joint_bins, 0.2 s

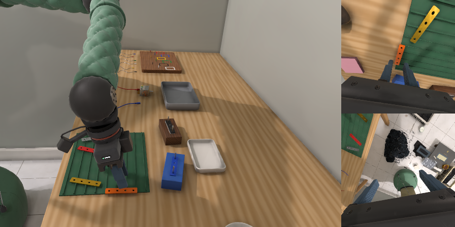R joints 95 29 -81 114 -82 98 -94, 641 17 269, 0 0 -100, 0 -100 0, 110. L joints 93 27 -107 71 82 -77 -86, 997 200 51, 17 19 -97, -74 67 0, 28. Torso joints 627. Camera 1376 -110 498, -55 68 -49, 74 66 8

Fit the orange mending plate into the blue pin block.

128 128 128 128 128 128 128 255 125 128 128 127 126 130 128 65 128
